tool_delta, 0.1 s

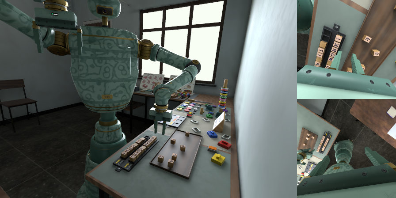R -305 -32 517, 0 100 0, -96 0 -27, 110. L 73 347 687, 0 100 1, 94 0 -33, 31. Base. Camera 437, 1 24 97, 100 -4 0

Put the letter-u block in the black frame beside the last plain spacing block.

R500500500 L504556498500500486500 B500500500
